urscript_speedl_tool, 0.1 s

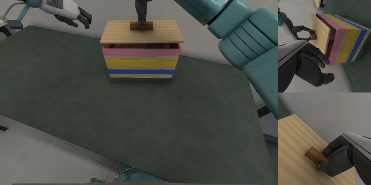R 10 225 484, 0 100 0, 1 0 100, 12, tips 15 33 124, 21 60 126, 5 60 125. L -225 219 472, 0 77 64, -100 0 0, 26, tips 15 -26 124, 21 -67 125, 4 -67 125. Base. Head 0 55. Camera 470, 0 82 57, 100 0 0

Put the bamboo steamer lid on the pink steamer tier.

speedl(in_tool([0.001, -0.007, 0.024, 0.00, 0.00, 0.00]), a=5) # right
rq_move(255) # right
set_thumb([0.000, 0.000, 0.000]) # right
set_index([0.000, 0.000, 0.000]) # right
set_middle([0.000, 0.000, 0.000]) # right
speedl(in_tool([0.000, 0.000, 0.000, 0.00, 0.00, 0.00]), a=5) # left
rq_move(186) # left
set_thumb([0.000, 0.000, 0.000]) # left
set_index([0.000, 0.000, 0.000]) # left
set_middle([0.000, 0.000, 0.000]) # left
set_base([0.000, 0.000, 0.00])
set_head([0.00, 0.00])
